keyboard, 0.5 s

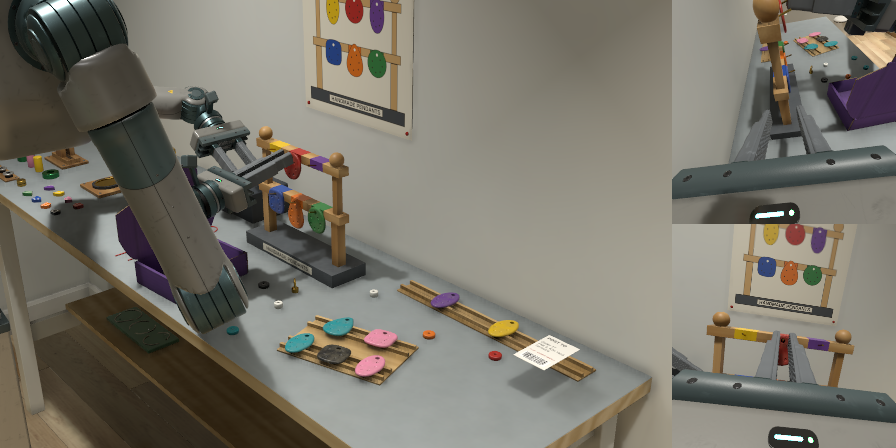R -118 590 1698, 75 -21 62, 64 0 -77, 14. L -200 699 1864, 56 50 -66, -76 0 -64, 42. Base. Camera 826, -1 40 92, 100 2 0

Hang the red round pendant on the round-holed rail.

R> d7 f1 w6
